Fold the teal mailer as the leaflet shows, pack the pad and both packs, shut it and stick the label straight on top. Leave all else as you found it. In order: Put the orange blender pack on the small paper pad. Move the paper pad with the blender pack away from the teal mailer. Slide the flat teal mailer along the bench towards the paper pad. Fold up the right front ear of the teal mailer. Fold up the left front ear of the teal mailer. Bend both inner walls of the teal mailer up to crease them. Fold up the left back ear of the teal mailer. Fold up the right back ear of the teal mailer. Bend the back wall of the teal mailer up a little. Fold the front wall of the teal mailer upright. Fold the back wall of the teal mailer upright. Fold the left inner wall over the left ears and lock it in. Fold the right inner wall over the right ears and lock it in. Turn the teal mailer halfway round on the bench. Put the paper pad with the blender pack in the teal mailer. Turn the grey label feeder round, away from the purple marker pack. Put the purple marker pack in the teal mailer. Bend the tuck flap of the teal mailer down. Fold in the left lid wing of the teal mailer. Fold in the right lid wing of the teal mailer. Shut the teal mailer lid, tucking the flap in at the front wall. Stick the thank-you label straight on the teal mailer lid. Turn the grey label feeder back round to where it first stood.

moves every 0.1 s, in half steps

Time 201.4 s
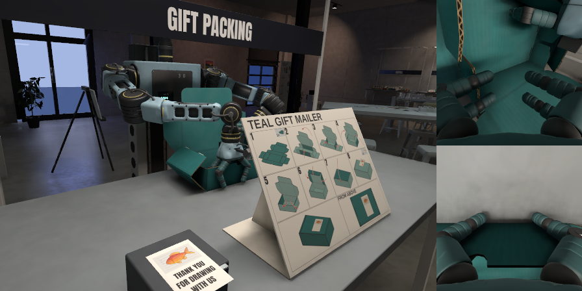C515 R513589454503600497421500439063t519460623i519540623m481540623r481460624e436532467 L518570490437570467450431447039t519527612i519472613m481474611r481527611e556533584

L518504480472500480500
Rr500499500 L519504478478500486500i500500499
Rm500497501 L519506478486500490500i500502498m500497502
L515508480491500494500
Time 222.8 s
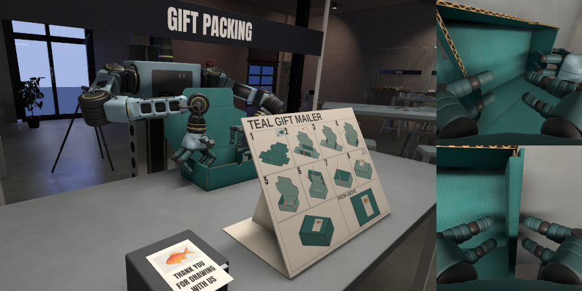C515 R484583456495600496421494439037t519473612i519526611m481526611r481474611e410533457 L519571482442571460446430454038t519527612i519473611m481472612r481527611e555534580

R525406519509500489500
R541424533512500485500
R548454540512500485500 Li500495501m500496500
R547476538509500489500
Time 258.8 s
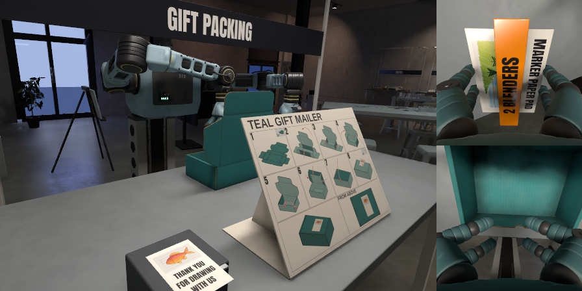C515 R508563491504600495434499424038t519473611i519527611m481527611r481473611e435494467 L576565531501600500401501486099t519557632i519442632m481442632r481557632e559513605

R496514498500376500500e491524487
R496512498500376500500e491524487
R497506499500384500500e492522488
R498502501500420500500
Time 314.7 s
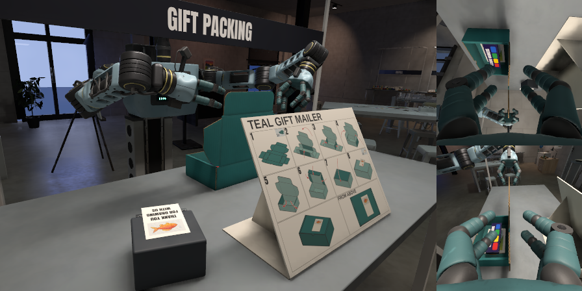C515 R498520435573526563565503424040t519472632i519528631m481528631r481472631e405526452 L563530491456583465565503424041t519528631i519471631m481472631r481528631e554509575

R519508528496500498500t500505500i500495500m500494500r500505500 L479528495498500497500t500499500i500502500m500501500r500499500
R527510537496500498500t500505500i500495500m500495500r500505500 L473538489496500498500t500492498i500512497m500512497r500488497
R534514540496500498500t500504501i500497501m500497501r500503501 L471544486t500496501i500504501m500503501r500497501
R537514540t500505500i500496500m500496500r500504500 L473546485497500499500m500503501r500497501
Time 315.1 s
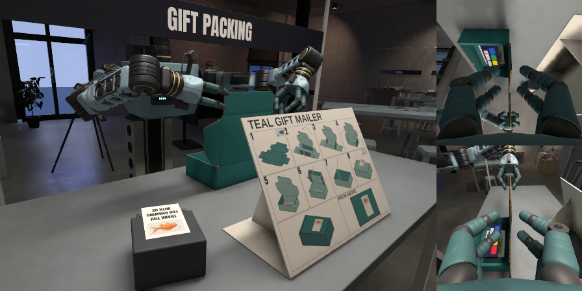C515 R502522440573526563565501424027t519479631i519522631m481521631r481478631e405529453 L559536489457583464565501424025t519522630i519480630m481480630r481520630e554513577

R537514538499500498500t500505500i500495500m500495500r500505500 L474544483499500498500t500497501i500503501m500502501r500498501
R535512534t500506500i500495500m500495500r500505500 L476540485t500495500i500504500m500504500r500496500
R526508528t500505500i500495500m500495500r500505500 L479532487t500494500i500505500m500504500r500495500
R519506521t500505500i500495500m500495500r500505500 L484522491t500494500i500505500m500504500r500495500
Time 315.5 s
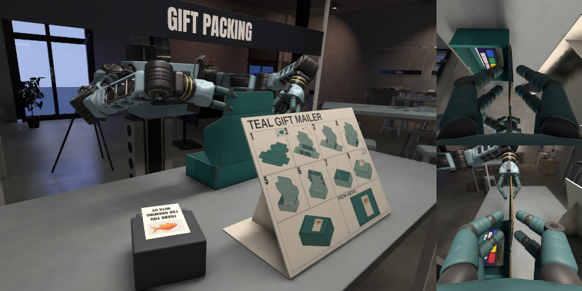C515 R508524445573526563565500424015t519485631i519517631m481515631r481483631e408531454 L556543486457583464565500424017t519517631i519483631m481482631r481517631e554516576

Rt500506500i500495500m500495500r500505500 Lt500495500i500505500m500504500r500496500
Rt500505500i500495500m500495500r500505500 Lt500494500i500505500m500504500r500495500
Rt500506500i500495500m500495500r500505500 L498500501t500494500i500505500m500504500r500495500
Rt500506500i500495500m500495500r500505500 Lt500494500i500505500m500499500
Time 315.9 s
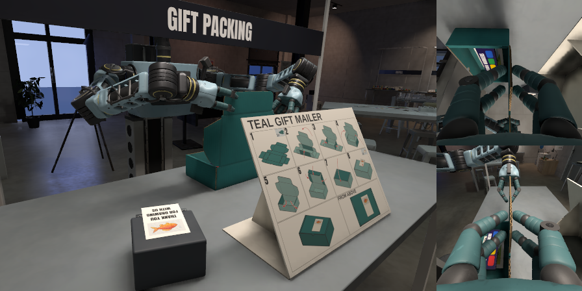C515 R510525446573526563565500424005t519491631i519512631m481510631r481488631e408531454 L555545485457583464565500424006t519511631i519488631m481486631r481512631e554517576

Ri500495500m500495500r500505500 Lt500494500i500505500r500495500
Rt500500499i500499500m500500499r500505500 Lt500499499i500505500r500495500
Rt500507497i500491496m500491496r500508497 Lt500500499i500500499
Rt500520488i500473483m500472483r500526484 Lt500491496i500512495m500510497r500491496
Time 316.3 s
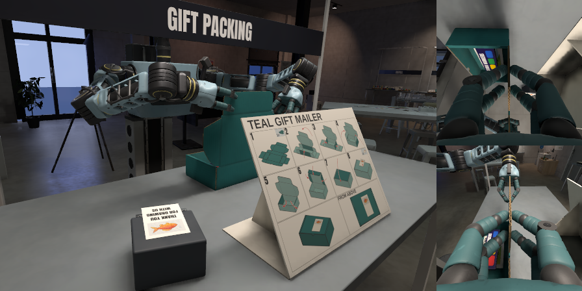C515 R510525446573526563565500424000t519493631i519509631m481508631r481492631e408531454 L555545485458583464565500424001t519508631i519491632m481485631r481508631e554517576

Rt500530479i500459467m500459467r500539467 Lt500478489i500529482m500529485r500473483
R498498504499500498500t500532476i500457461m500457460r500541461 Lt500469479i500542465m500541470r500461466
R494498506492500491500r500541462 Lt500469476i500545458m500539467r500461463
R490498509480500482500 L498498504t500470477m500538468r500461464
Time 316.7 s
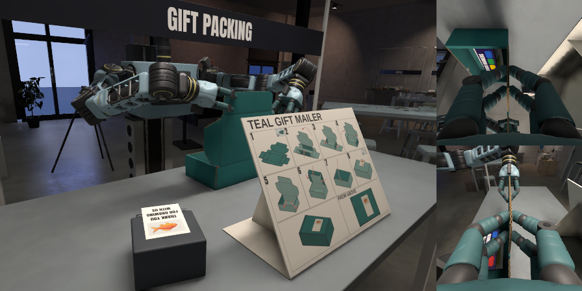C515 R510525447573526563565499424000t519496630i519508630m481506630r481494630e408531454 L555545485458583464565500424000t519504630i519492631m481492629r481504630e554517576

R484500516462500468500m500458461e461518500 L498498504497500499500r500462465
R480504521448500455500e447528504 L496498505496500498500i500544459
R476508526433500444500e438536508
R475514527425500435500e436548516 L496496505498500497500
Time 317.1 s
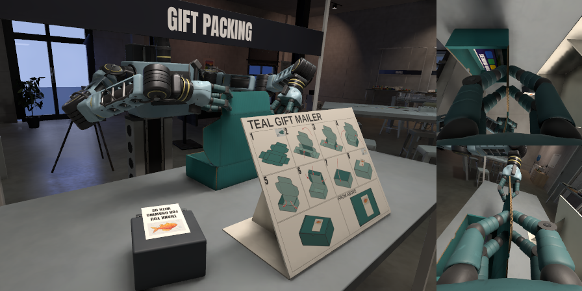C515 R507525450580524556561464429000t519496630i519508631m481506630r481494630e400536454 L554545485458583463565498424000t519504630i519492631m481492629r481504629e554518577

R475522527416498429500t500529478e439556524
R476528526411498425500e446564531 L496498505496500498500
R480532523410498423500e458568538
R483536518411500425500 L496498505496500498500
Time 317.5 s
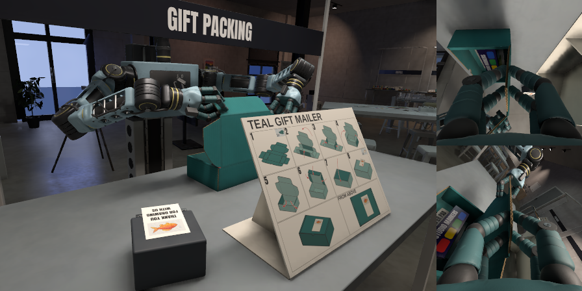C515 R504529454588513546534415460000t519496630i519508631m481506630r481494630e389546459 L554545486460583461565496424000t519504630i519492631m481492629r481504629e555518579

R487538513412500427500 L496498505
R491538508415500427500 L496498505497500499500
R498536504421500433500 L496498505497500499500
R500534500428500440500 Lt500471479
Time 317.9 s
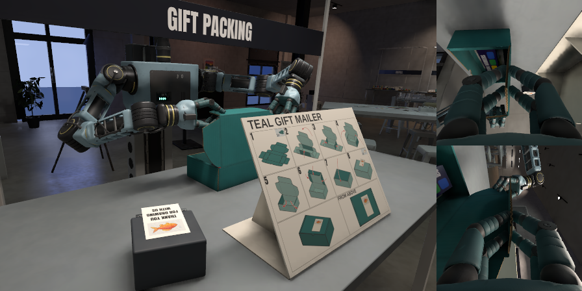C515 R502534455590499544498400502000t519496630i519508631m481506630r481494630e389559468 L554545486460583460565495424000t519504630i519492631m481492629r481504629e555518580

R502526499440500451500 L498498504499500498500
R502520499452500460500e528526524
R502514499468500474500
Rt500523485i500464473m500465473r500534473 Li500545458
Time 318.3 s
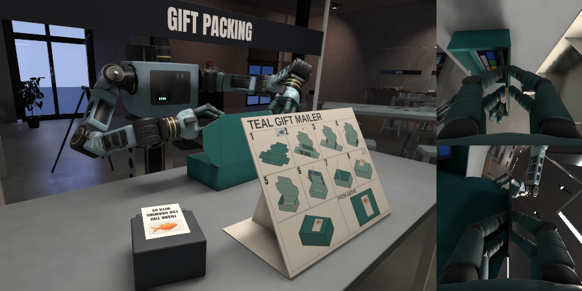C515 R503539455588487546468412536000t519496630i519508631m481506630r481494630e394565473 L553545486461583460565493424000t519504630i519492631m481492629r481504629e555518581

R497498502507502507500t500508496i500486493m500487493r500513493
R494486506531502528500t500499500i500501500m500501500r500499500
R493476507554500548500t500497500i500503500m500503500r500497500
R493468507569500560500t500499500i500500499m500500499r500499500
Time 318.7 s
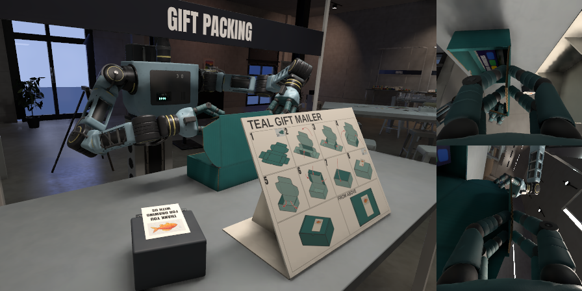C515 R502537455589492544479406525001t519494630i519511631m481509631r481492631e391562471 L554545487461583460565493424000t519504630i519492631m481492629r481504629e555518581

R496466505575500565500t500498500i500501500m500501500r500498500e468436449
R497468502572500560500t500490500i500508500m500508500r500491500e478434452
R487474495553500544500t500483501i500516500m500517500r500485501
R472480487533500528500i500517499m500516500r500487500
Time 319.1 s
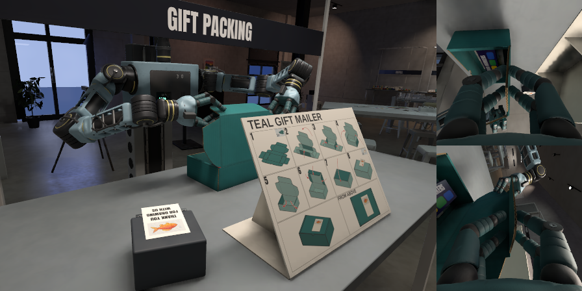C515 R502533456590504544510401488011t519488630i519516631m481513631r481487631e386552463 L554545487461583460565494424000t519504630i519492631m481492629r481504629e555518581

R452482475521500520500i500510499m500509500
R438480465514496517500t500495500i500503500m500504500r500495500
R436482459496486512500t500496500i500499500m500502500r500496500 L497498502497500499500
R448486458473472503500
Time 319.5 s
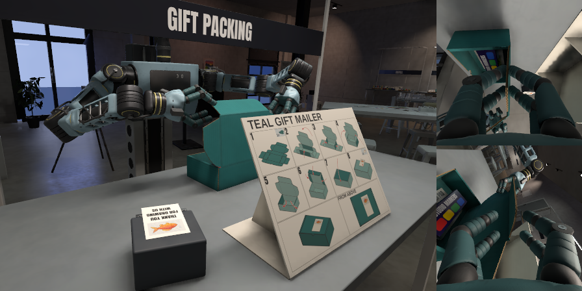C515 R494530451589510545523406475036t519476631i519528631m481525631r481476631e381547462 L554545487461583460565494424000t519504630i519492631m481492629r481504629e555518581

R468494459443458490500i500498500
R484498462420444482500 L499498503500500500500
R494502466403436474500
R499502469397432473500
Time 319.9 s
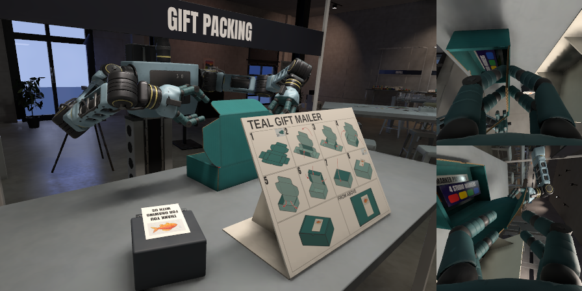C515 R488529443574526562517404521036t519474631i519526631m481526631r481474631e394542457 L553545486461583459565493424000t519504630i519492631m481492629r481504629e555518581

R498502472393432471500e585426476
R498502472393432471500e571422481
R497502473393432471500 Lt500472480m500538467r500462466
R497502473394434472500
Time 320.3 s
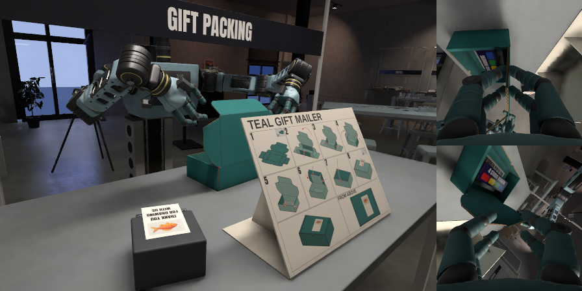C515 R488531438556555563482434573036t519474631i519526631m481526631r481474631e406530453 L553545487461583459565493424000t519504630i519492631m481492629r481504629e555518581

R497502473394434472500
R498504475400436473500
R505512487415444478500
R516520499433458483500t500505500i500496500m500495500r500505500
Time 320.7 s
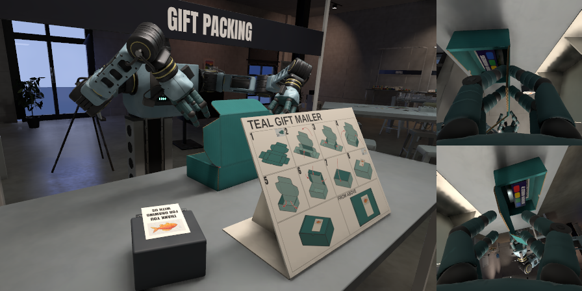C515 R487533433546578542445488582036t519474631i519526631m481526631r481474631e408524452 L553545487461583459565493424000t519504630i519492631m481492629r481504629e555518581

R526534514456474489500
R532542522t500505500i500496500m500495500r500505500
R534548525t500505500i500496500m500495500r500505500
R531548525499498498500t500505500i500496500m500495500r500505500
